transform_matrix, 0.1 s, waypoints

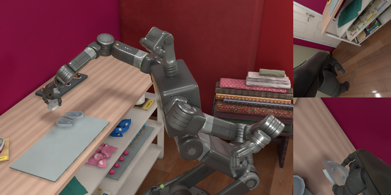R 614 -246 897, -8 -20 -98, 93 -37 0, 33, tips 15 14 124, 15 78 126, 7 45 63, -10 43 56, -22 42 50. L -121 464 921, 11 39 -91, -97 26 0, 12, tips 15 -27 124, 16 -65 126, 7 -44 74, -10 -40 66, -21 -39 59. Base. Camera 401 1533 1941, -13 -85 -51, -99 16 -1
right matrix: 0.366 0.927 -0.081 0.614 0.906 -0.375 -0.196 -0.246 -0.212 -0.002 -0.977 0.897; gripper: 0.033; thumb: 0.015 0.014 0.124; index: 0.015 0.078 0.126; middle: 0.007 0.045 0.063; ring: -0.010 0.043 0.056; little: -0.022 0.042 0.050
left matrix: -0.235 -0.966 0.105 -0.121 -0.882 0.257 0.395 0.464 -0.408 0.000 -0.913 0.921; gripper: 0.012; thumb: 0.015 -0.027 0.124; index: 0.016 -0.065 0.126; middle: 0.007 -0.044 0.074; ring: -0.010 -0.040 0.066; little: -0.021 -0.039 0.059
base: 0.000 0.000 0.000

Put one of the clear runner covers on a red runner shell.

right matrix: 0.271 0.961 -0.060 0.618 0.939 -0.278 -0.202 -0.267 -0.211 -0.001 -0.978 0.898; gripper: 0.019; thumb: 0.016 0.024 0.123; index: 0.016 0.068 0.124; ring: -0.010 0.044 0.056; little: -0.021 0.042 0.050
left gripper: 0.011; thumb: 0.015 -0.028 0.124; middle: 0.007 -0.044 0.073
base: 0.000 0.000 0.001
